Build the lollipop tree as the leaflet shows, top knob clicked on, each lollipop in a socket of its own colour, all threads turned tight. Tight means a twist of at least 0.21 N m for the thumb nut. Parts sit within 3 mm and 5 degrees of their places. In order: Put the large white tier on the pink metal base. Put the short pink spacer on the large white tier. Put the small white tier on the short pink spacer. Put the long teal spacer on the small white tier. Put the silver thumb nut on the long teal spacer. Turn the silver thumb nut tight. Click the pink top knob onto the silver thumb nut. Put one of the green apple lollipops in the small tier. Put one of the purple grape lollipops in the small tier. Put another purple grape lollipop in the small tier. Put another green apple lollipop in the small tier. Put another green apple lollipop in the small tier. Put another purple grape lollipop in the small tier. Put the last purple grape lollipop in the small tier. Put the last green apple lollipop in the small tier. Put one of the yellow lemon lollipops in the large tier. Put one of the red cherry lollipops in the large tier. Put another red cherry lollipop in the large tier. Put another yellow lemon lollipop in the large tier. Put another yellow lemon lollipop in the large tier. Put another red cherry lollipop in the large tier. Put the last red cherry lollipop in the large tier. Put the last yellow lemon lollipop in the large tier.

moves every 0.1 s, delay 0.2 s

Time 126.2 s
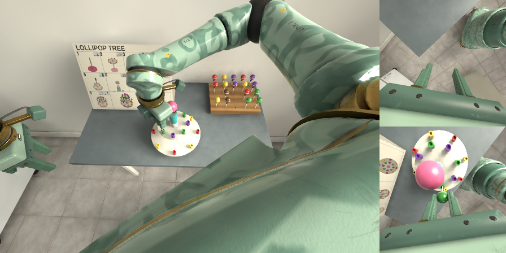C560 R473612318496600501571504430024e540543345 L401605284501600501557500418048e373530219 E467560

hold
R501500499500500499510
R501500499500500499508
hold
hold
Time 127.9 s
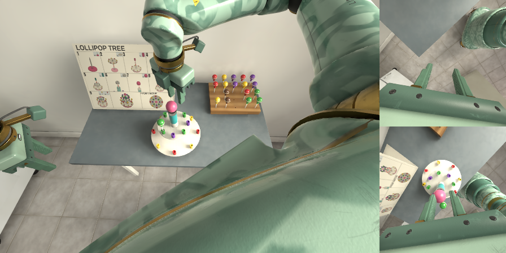C560 R494592333503600506581501441032e564526343 L401605284501600501557500418048e373530219 E467560

R553500540504489494500
R553500541505490494500
R553500540505490494500
R553500541505490494500
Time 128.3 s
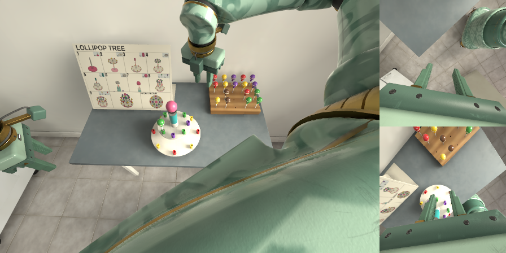C560 R515592350509599513589498454032e583525337 L401605284501600501557500418048e373530219 E467560

R553501541505490495500
R552504541506490495500
R551511540506490495500
R549521538506490495500
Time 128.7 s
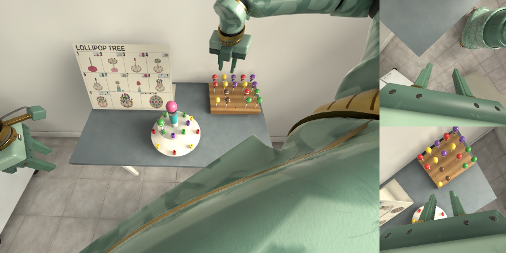C560 R536592368513597522594495467032e597529329 L401605284501600501557500418048e373530219 E467560

R545531535505491496500
R541539531505492496500
R539544530505493497500
R538545529505493497500
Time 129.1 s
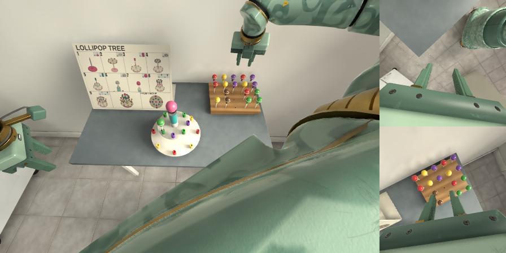C560 R555602384515594531597492479032e604534324 L401605284501600501557500418048e373530219 E467560

R537544528505493498500
R536543528506493498500
R532538525505494498500
R523527517504495499500
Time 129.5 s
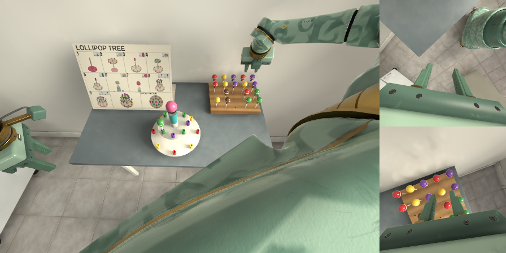C560 R570621396514591538599489488032e602538325 L401605284501600501557500418048e373530219 E467560

R514516510
R507506504
R502501501501499499500
hold
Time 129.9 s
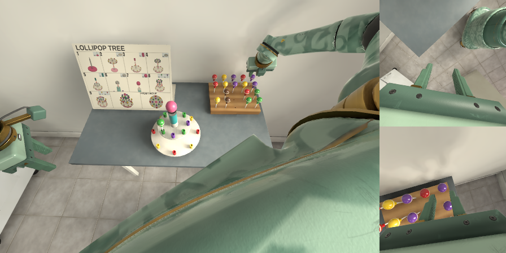C560 R578631403513589543599489493032e600541327 L401605284501600501557500418048e373530219 E467560

hold
hold
hold
R500500500
hold
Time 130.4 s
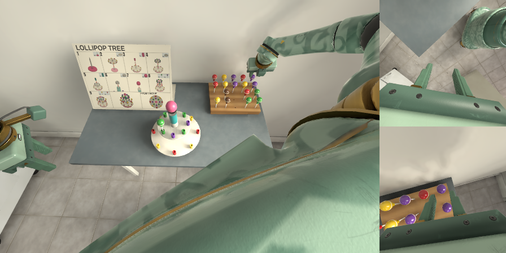C560 R578631403514589544599488494032e600541327 L401605284501600501557500418048e373530219 E467560

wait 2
R500503502500500500506
R501508505
R502515508
R503519509
R503516508
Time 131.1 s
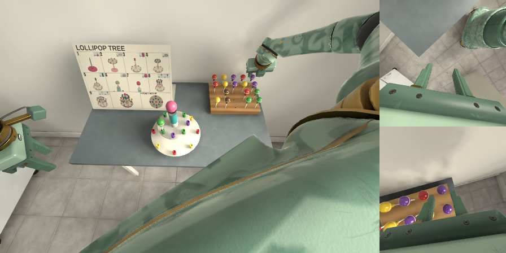C560 R579634405514589543599488493038e597542330 L401605284501600501557500418048e373530219 E467560

R502510506
R501504503
hold
hold
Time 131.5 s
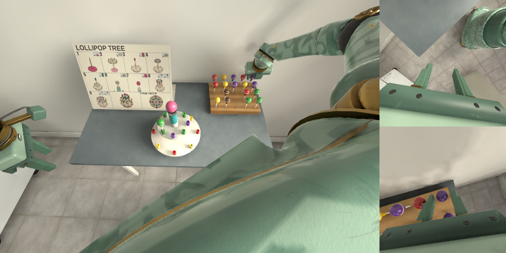C560 R579640408514589543599488493038e593545332 L401605284501600501557500418048e373530219 E467560

R500499500500500500462
hold
hold
hold
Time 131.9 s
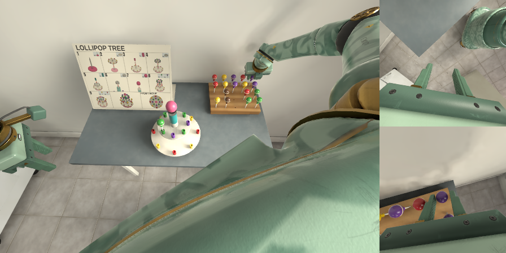C560 R580640408514589543599488493025e593545332 L401605284501600501557500418048e373530219 E467560

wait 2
R500498499
R500491499
R501482499
R500468499
R498455498
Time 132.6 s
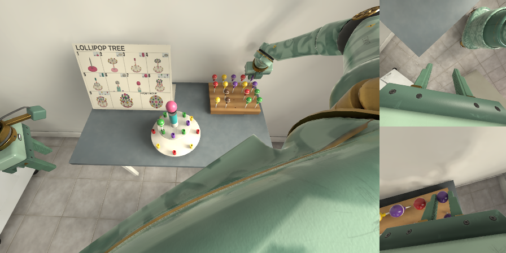C560 R580638408514589543599488493025e595543331 L401605284501600501557500418048e373530219 E467560

R489449492
R478447484
R469449479
R464456478
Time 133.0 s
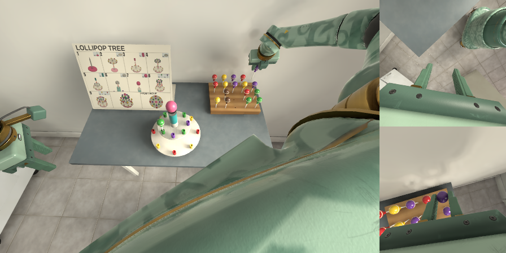C560 R577619406514589544599488494025e603537324 L401605284501600501557500418048e373530219 E467560

R456468475
R450482472
R445492470500500500500
R443498470500500500500
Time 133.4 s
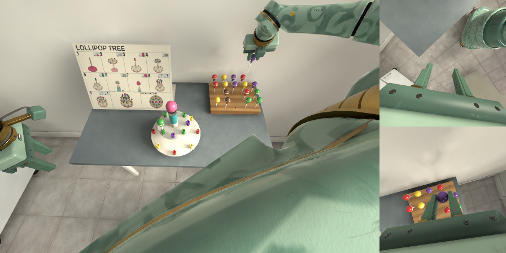C560 R561602395514589544599488494025e604535324 L401605284501600501557500418048e373530219 E467560

R444500470500500500500
R444500470500500500500
R443500469e460489525
R443500470500500500500e455490524
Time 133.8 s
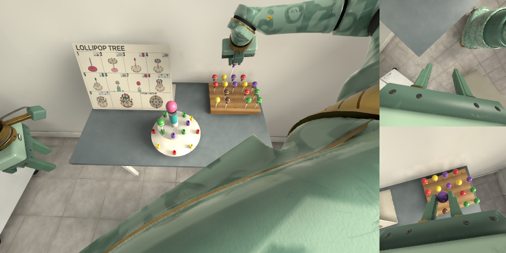C560 R538601382514588545599487494025e593533333 L401605284501600501557500418048e373530219 E467560

R443499470
R444500470
R444500470
R444500470501500500500
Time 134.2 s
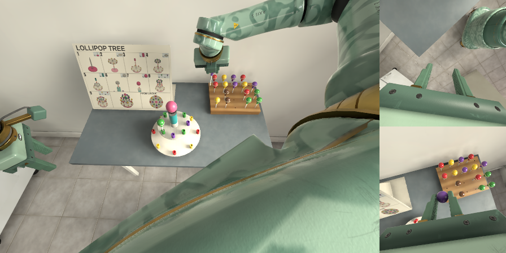C560 R514602369515588544599487493025e572530342 L401605284501600501557500418048e373530220 E467560

R445500469
R445500468
R448501466500499501500
R451503461
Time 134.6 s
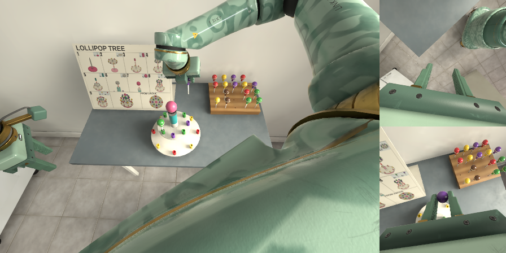C560 R491602356515588545599486493025e546530345 L401605284501600501557500418048e373530219 E467560

R461506454
R471509450e455503488
R483509459e466502489
R491507471
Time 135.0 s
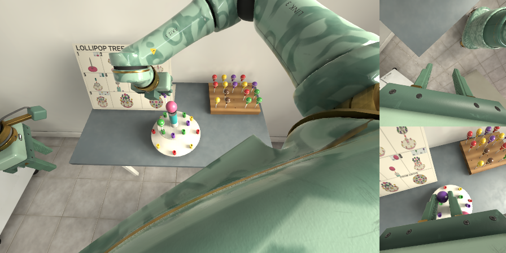C560 R473604339515588545599487494025e524531341 L401605284501600501557500418048e373530219 E467560

R497503486
R500501495
hold
hold
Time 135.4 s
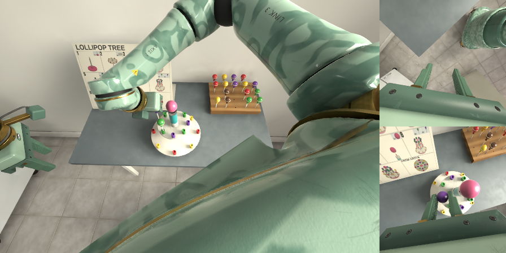C560 R469606328515588545599487494025e519531339 L401604284501600501557500418048e373530219 E467560

R500501501
R500503501
R501506500
R501509500501500501500
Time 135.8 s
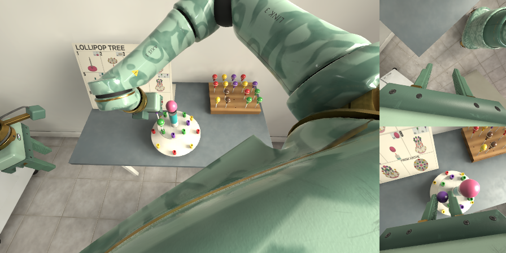C560 R469606328515588545599487494025e519532339 L401605284501600501557500418048e373530219 E467560

R502510499501500502500
R502510498501500502500
R502508498e498500499
R501505499501500501500e495496497
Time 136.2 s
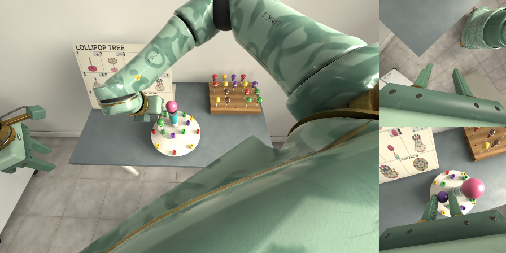C560 R470610328513588545599488494025e519535339 L401605284501600501557500418048e373530219 E467560

hold
hold
hold
hold
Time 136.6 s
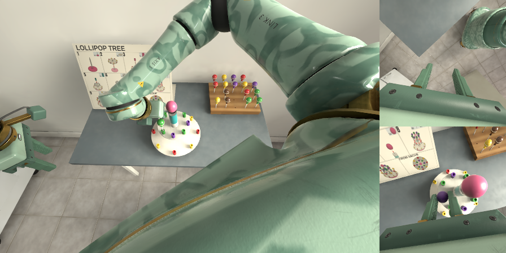C560 R470613328512588547599490493025e517534339 L401605284501600501557500418048e373530220 E467560

R501500500500500500510
R501500500500500500507
hold
hold
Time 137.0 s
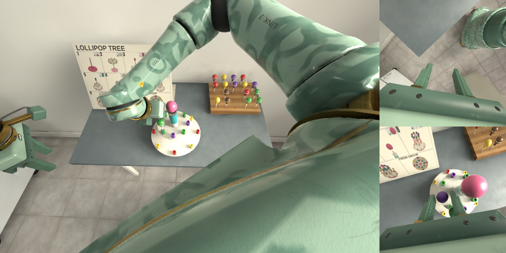C560 R470613328512588546599490493032e518534339 L401605284501600501557500418048e373530219 E467560

R500498498
R499495497
R498484493
R497468489
R501457493500501500500
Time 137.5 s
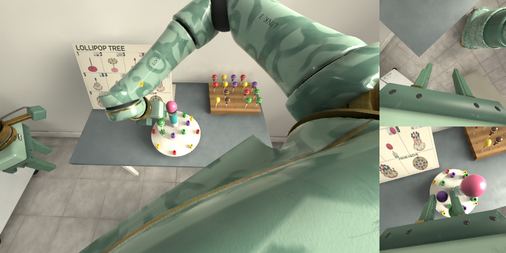C560 R469611327512588546599490493032e517532338 L401605284501600501557500418048e373530219 E467560

R511454505500503500500
R525463521500506501500
R538482535500509502500e549491514
R546496542499511502500
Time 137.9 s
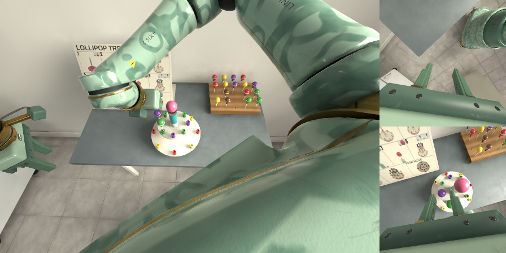C560 R472594327513588546599490491032e524519340 L401605284501600501557500418048e374530220 E467560

R548500543500511502500
R547499543501511502500
R548500542501511502500
R549500543500512502500
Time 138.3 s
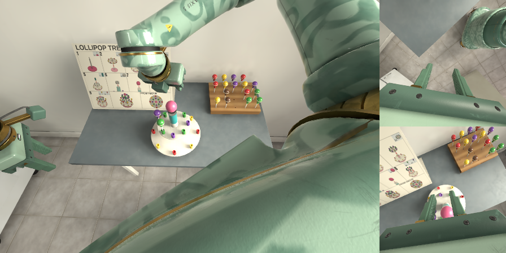C560 R490591344516588544597494476032e549519343 L401605284501600501557500418048e373530219 E467560

R548500543500511502500
R548500543501511501500
R548502542501511501500
R546507542501511502500
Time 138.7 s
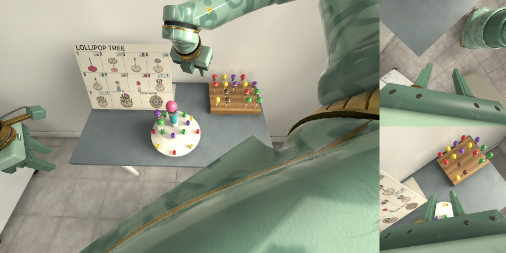C560 R510591363520589540592497461032e570521341 L401605284501600501557500418048e373530219 E467560

R545517540502511502500
R542529537502510501500
R537538533501508501500
R533544531501507501500
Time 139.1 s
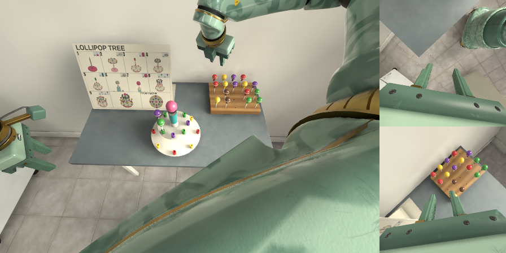C560 R529596381524589538584501446032e582527338 L401605284501600501557500418048e373530219 E467560

R531547529502507501500
R531547528502507502500
R530546527502507502500
R526541523502506501500
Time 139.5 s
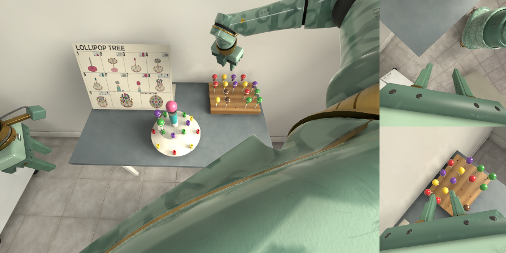C560 R542615394526590536578502437032e583536338 L401605284501600501557500418048e373530219 E467560

R518530517501504501500
R509517510501502501500
R503506504
hold
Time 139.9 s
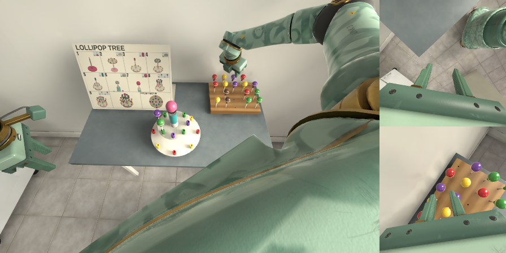C560 R552630403528590534572504431032e579544339 L401605284501600501557500418048e373530219 E467560

hold
hold
R501504501500500500506
R503509503
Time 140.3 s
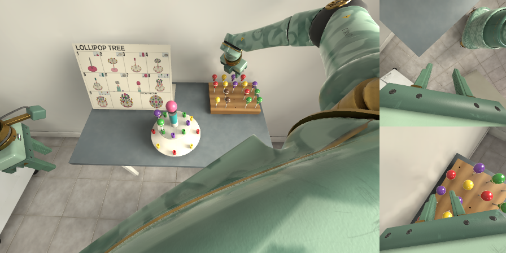C560 R552631404527590535572505431032e579544339 L401605284501600501557500418048e373530219 E467560

R504515506
R505518508
R505516506
R504510504
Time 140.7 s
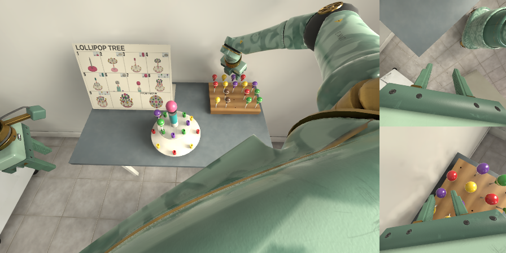C560 R554637406527590534572505431038e576547340 L401605284501600501557500418048e373530219 E467560

R502505502
hold
hold
hold
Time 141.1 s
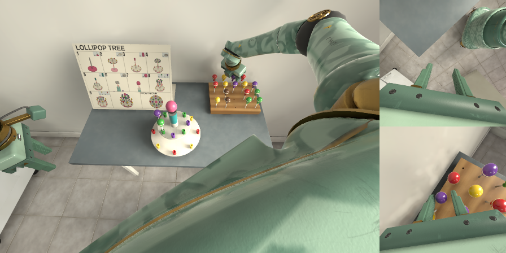C560 R555640407527590535572505431038e575550340 L401605284501600501557500418048e373530219 E467560

R501499500501500500462
hold
hold
hold
hold
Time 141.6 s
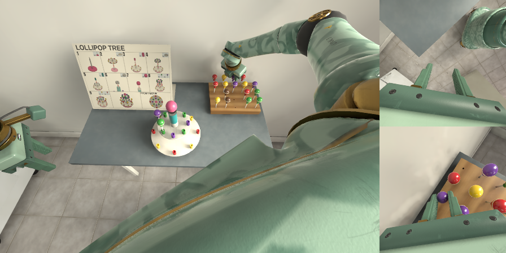C560 R555640407527589535572505431024e575549340 L401605284501600501557500418048e373530219 E467560

hold
R500495499
R500488499
R500475500
R499461500499500500500
R496452494499501500500
R490448485499502500500
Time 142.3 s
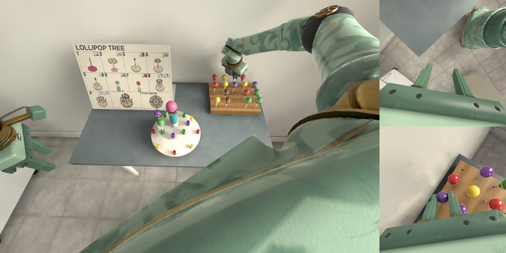C560 R555633407527589536572506431024e579544339 L401605284501600501557500418048e373530219 E467560

R484448477499504500500
R480451472499505499500
R475460465500506499500
R471474457500507499500
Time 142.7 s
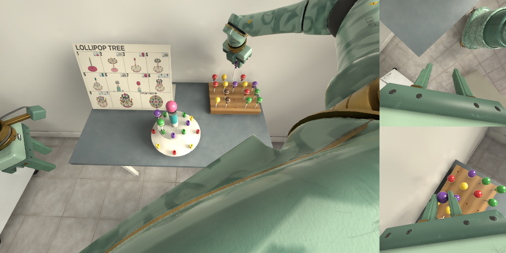C560 R550611400528590534570506429024e586534337 L401605284501600501557500418048e373530219 E467560

R469486451499508499500
R469495448499508500500
R468499447499508500500
R467500446499508500500
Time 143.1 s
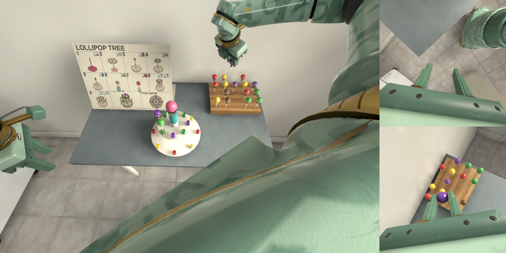C560 R539601382532589531563505422024e584530337 L401605284501600501557500418048e373530219 E467560

R467500446499508500500
R468501446499508500500
R468501447499508500500
R467501447499508500500
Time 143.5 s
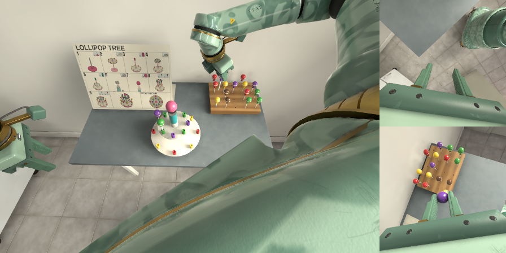C560 R526601360535590527553505416024e574529342 L401605284501600501557500418048e373530219 E467560

R467500446500508500500
R468500446500508500500
R466502447499508500500
R462504451499508500500
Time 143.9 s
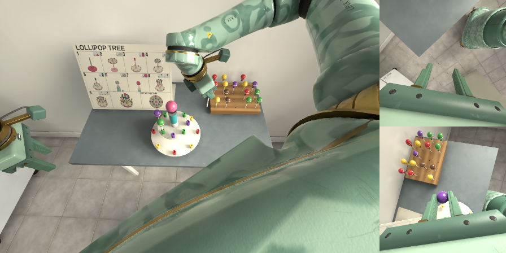C560 R513601337538590523543504410024e555531345 L401605284501600501557500418048e373530219 E467560

R456506458499508500500
R451509468499507500500
R454510479499506501500
R464509489499504501500
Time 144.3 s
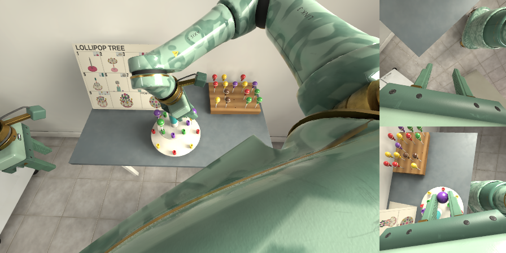C560 R497603319541589518533503406024e532537343 L401605284501600501557500418048e373530219 E467560

R478506496500502501500
R490503498
hold
hold
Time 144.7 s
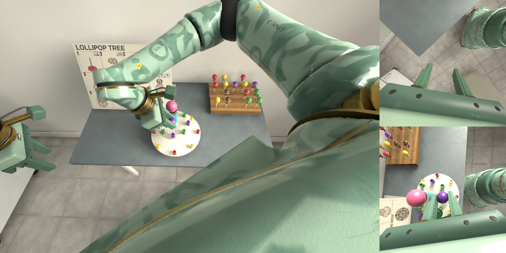C560 R484606315542590515528503404024e522540340 L401605284501600501557500418048e373530219 E467560

hold
R500501500
R501503500
R501506499
R501509499
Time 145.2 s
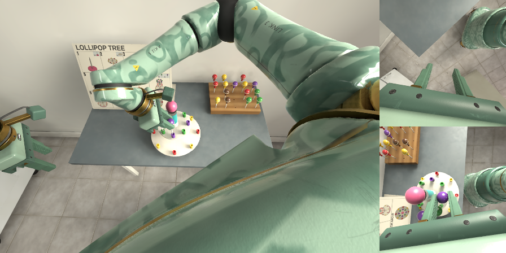C560 R483606315542590515528503404024e522541340 L401605284501600501557500418048e373530219 E467560

R501511499500500502500
R502511498500500503500
R502507498501500502500
R501505499
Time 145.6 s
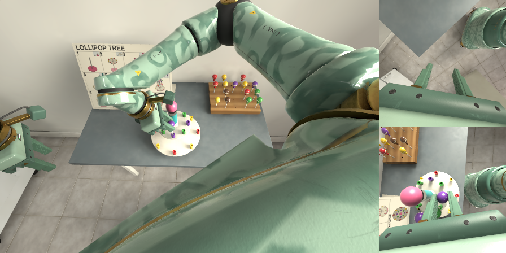C560 R484610314540590515528503404024e523544340 L401605284501600501557500418048e373530219 E467560

hold
hold
R501500499
hold
